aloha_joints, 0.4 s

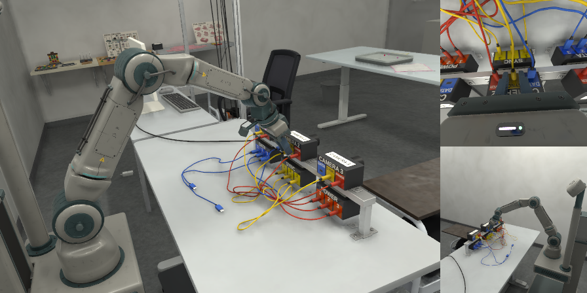R joints -3 28 6 89 -11 37 16, 697 73 142, 45 0 -89, 0 100 0, 22. Torso joints 343. Base. Camera 166 -804 609, 30 87 -40, 93 -37 -9
[-0.061, 0.497, 0.105, 1.555, -0.194, 0.638, 0.272, 0.20, 0.343, 0.000, 0.000, 0.000]

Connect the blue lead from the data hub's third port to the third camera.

[-0.157, 0.336, 0.031, 1.670, -0.241, 0.713, 0.473, 0.24, 0.343, 0.000, 0.000, 0.000]
